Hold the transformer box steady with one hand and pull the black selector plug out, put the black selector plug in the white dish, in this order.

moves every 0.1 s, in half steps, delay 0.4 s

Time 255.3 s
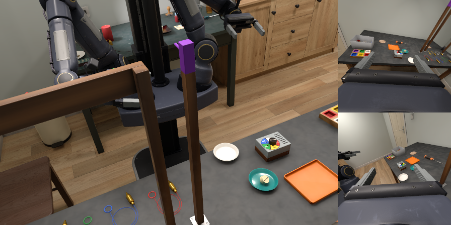C536 R473603423598518503500518402110e403548484 L567607509522522405404489475110e495547544

hold
R507502502500500503500 L502504493501504499500
R517508500500502506493 L503512480504510496500
R534516500500504508500 L505522462509518494500
R548524501500506511487 L505532445511526492497
R562530501501508516500 L508540434514530489500
R569534502501510518489 L509542429516532487495
R572534499500510520500 L509542429516534487500
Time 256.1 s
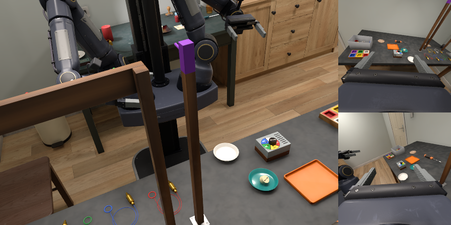C536 R475604423598520502498518402110e403547484 L567609506518523404403491479110e497547545

R572536499500510520494 L508544428516534487500
R574536501500510520500 L508544428517534489500
R572536502501512518494 L508544431519534487500
R574536501501512518500 L508542431517534486500
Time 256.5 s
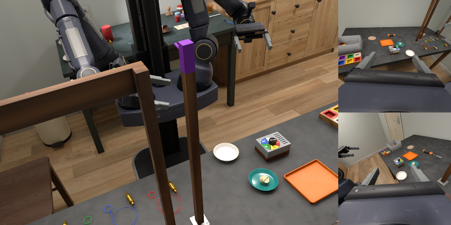C536 R486610423596529498492518402090e404547483 L569616494502531405400498498105e510544550

R572536499500510520494 L509542429514534486496
R572536499500510520500 L509544429516534487500
R571536501500510520494 L512544432516532487495
R569536502501510518500 L511542434516532487500
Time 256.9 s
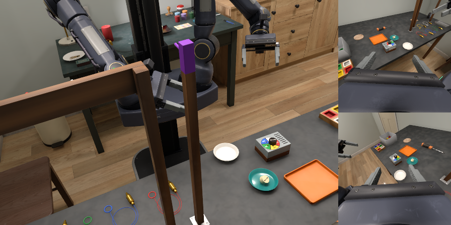C536 R501617423590542491483516403078e408548478 L570625480482543412403505523105e530543550

R571534501500510520494 L511542434516534487500
R569534502498510518500 L511542434516534487500
R572534502500510520494 L511542434516534487497
R568536501501512518500 L511540434516534487500
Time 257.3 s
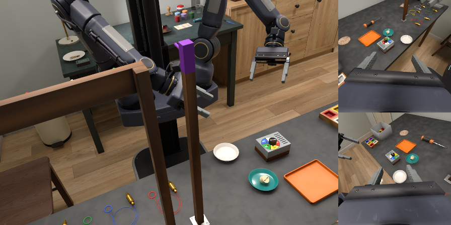C536 R516625423583554485474514404066e416548470 L573634465466555424412509546100e549546543

R569534502501510518494 L511540434516534487500
R569534502501510518500 L512540435516534487500
R568534501500510520495 L511540436516532487500
R565532504498510518500 L512542435516532485500
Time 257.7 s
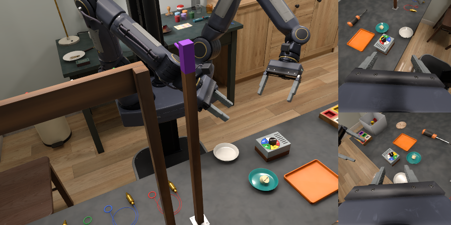C536 R531633423573565480466510407054e435548469 L575643451454566441427509568097e565552531

R555528502498510516500 L512538438514532486497
R544520502500508511500 L511530448511528489500
R531514503500504508500 L508522462510520493500
R516508502500502506500 L502512479504510496500
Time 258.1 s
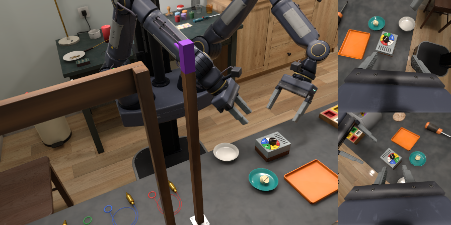C536 R546640423562575475458505409043e460551478 L578652437447576462447505584097e576561514

R504502501 L499504493
R499498501
L499498501
hold
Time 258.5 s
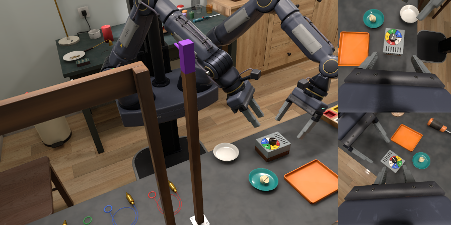C536 R556645424553580472453500412043e476557487 L581659425448583481465500594094e579571498

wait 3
R496498501 L497496503
hold
L496496501
hold
hold
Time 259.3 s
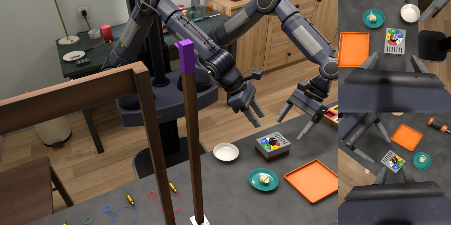C536 R557646424552581472453499412043e478558488 L581659425448583481466500594094e579572496

L496500501
R503508497 L490512498
R511520492 L480528494
R521534488 L470544490
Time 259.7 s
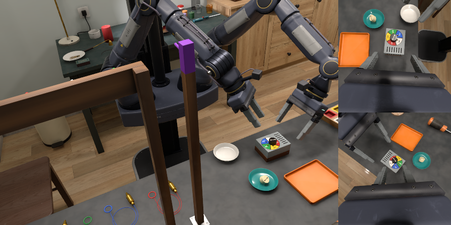C536 R557646424552581472453499412043e478558488 L581659425448583481466500594094e579572497

R527542485 L463552488e507524479
R523538486 L468546490e507522482
R516526490 L476536493e504518484
R507512496 L484518496e502510487
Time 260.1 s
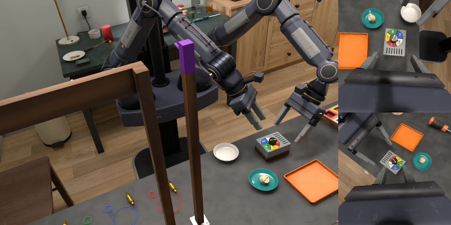C536 R558648423552581472453499412043e479559487 L580662425448583481466500594094e579572496

L492506500501502499500e500506494
hold
L499496501500500500460
hold
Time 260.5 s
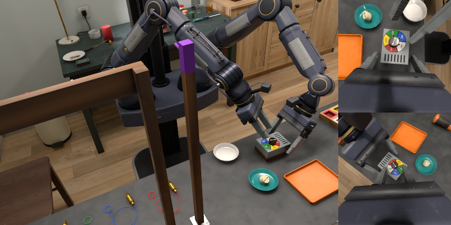C536 R563656420552581472453499412043e485565483 L573672422448583481466500594094e580576492

L499498501
hold
hold
hold
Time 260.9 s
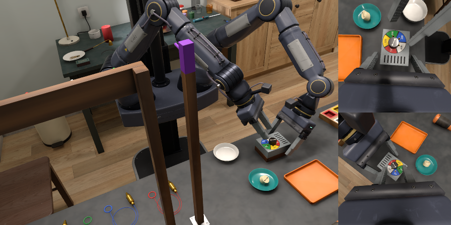C536 R563656420552581472453500412043e485566482 L573672422448583482466500594094e580577492

hold
hold
R504506499
R510516496 L499500501
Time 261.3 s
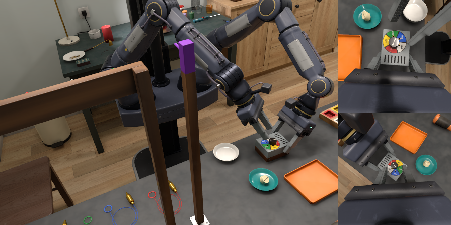C536 R563656420552581472453499412043e485566482 L573672422448583481466500594070e580577492

R514524492
R516526490 L499502501
R514524492
R511520494 L499504501
R507510499
hold
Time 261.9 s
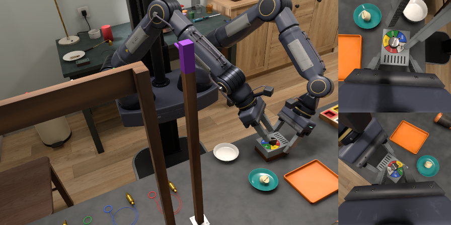C536 R565658419552581472453499412043e487568481 L573672422448583481466500594070e580577492

hold
R497498500500500500460
R497498500500500500460
R497498500500500500460
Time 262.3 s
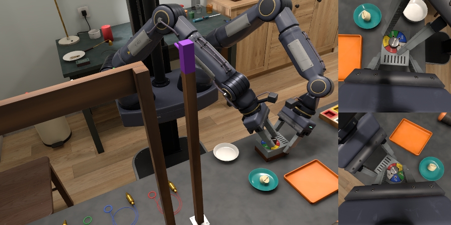C536 R568663418552581472453500412043e490572479 L573672422448583481466500594070e580577492

hold
R499498501501500499461
hold
hold
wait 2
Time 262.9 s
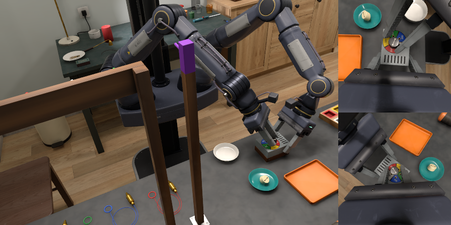C536 R568663417552581472453500412025e490572479 L573672422448583481466500594070e580577492

hold
R497496500
R497492500
R497486500
R497480500
R497470500499500499500
R499460501
R499458501
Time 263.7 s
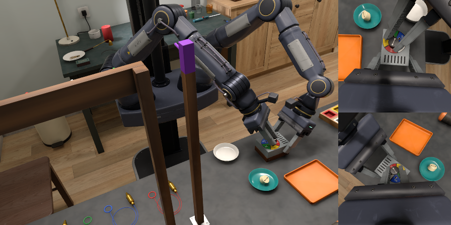C536 R568663417552581473453500412023e490572479 L573672422448583481466500594070e580577492

R497474503 L500504503
R499486501
hold
hold
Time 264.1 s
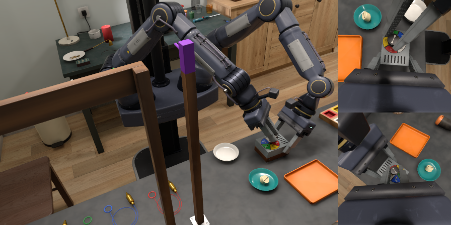C536 R568658417553580472453500412023e489570480 L573672422448583481466500594070e580577492

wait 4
R499498501
hold
hold
R482498504500498500500
R459498507499496501500
R428498509500494503500 L500502503
R407500510503492503500
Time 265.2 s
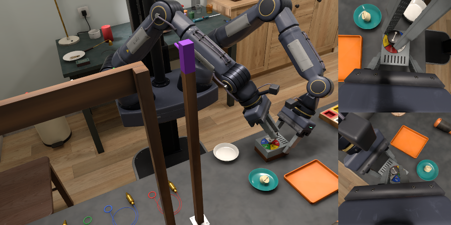C536 R568656417552580472453500412023e488569481 L573672422448583481466500594070e580577491

R394508511503490503500 L500500503
R392520513503490503500
R399536512501490504500
R412546510501492504500 L500498503
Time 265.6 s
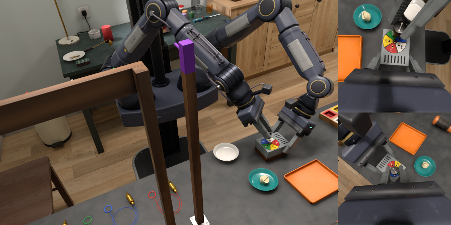C536 R561656418552581473455499411023e483565480 L573672422448583481466500594070e580577491

R433544509501494501500
R457534508501496501500
R479518504
hold
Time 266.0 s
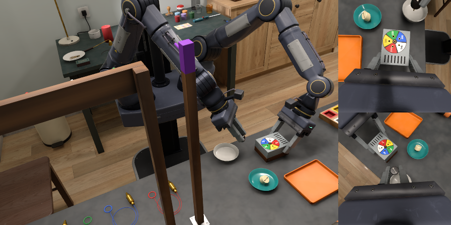C536 R542658420553582477460500408023e467557471 L573672422448583481466500594070e580577491

hold
hold
R499506501
R497514500
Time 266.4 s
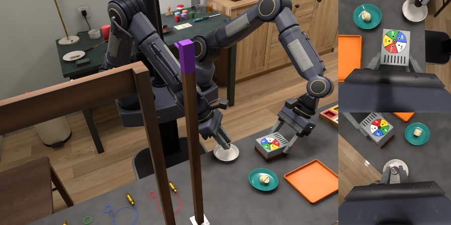C536 R530667421552583480464500407023e459558462 L573672422448583481466500594070e580577492

R497522500
R497522500
R499520501
R497516500
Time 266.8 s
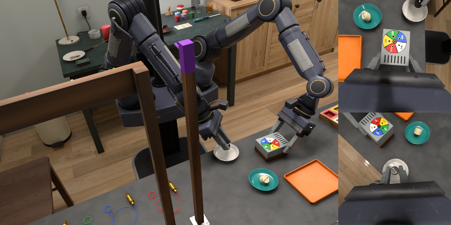C536 R530668421552583480464500407023e459558462 L573672422448583481466500594070e580577492

R499508501
hold
hold
R499500501500500500531 L500498503500500500524
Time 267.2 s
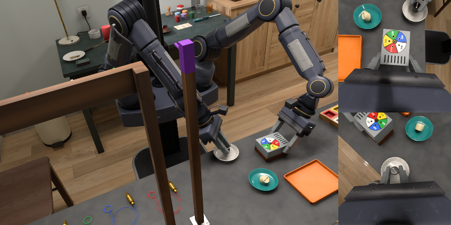C536 R530672421552583480464500407023e459561458 L573672422448583481466500594070e580577492

hold
hold
hold
hold
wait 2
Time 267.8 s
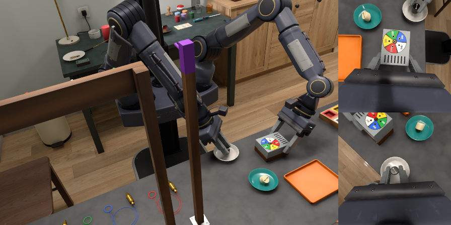C536 R530673421552583480464500407023e459561456 L573672422448583481466500594073e580577492

hold
R496492501 L500490503
R490478504 L504476504
R484456507 L511456506
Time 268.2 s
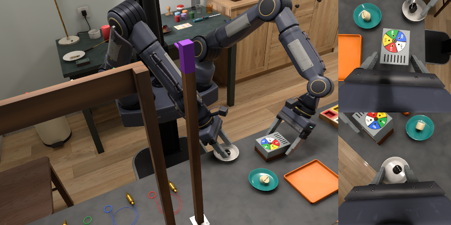C536 R530673421552583480464500407054e459561456 L573672422448583481466500594094e580577492

R476434510 L518434507
R473422512 L524420510
R470416512 L525416512
R474428511 L523428509
